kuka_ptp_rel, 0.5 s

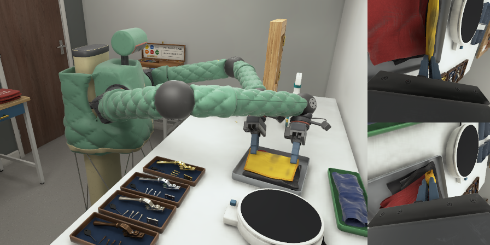R joints 117 42 -120 87 -96 110 -127, 852 -440 73, -13 -62 -77, -26 -73 63, 5. L joints 103 2 -95 84 112 -47 56, 719 -401 73, -2 -65 -76, -35 -71 62, 5. Torso joints 456. Base. Camera 651 -1322 558, -19 90 -39, 98 21 0

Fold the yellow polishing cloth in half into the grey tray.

R: PTP_REL {A1 -1.32, A2 -2.20, A3 -0.77, A4 -0.46, A5 -0.76, A6 1.02, A7 2.09}
R: GRIP(0.0)
L: PTP_REL {A1 -2.95, A2 2.58, A3 0.92, A4 1.86, A5 -0.53, A6 2.06, A7 -2.41}
L: GRIP(0.0)
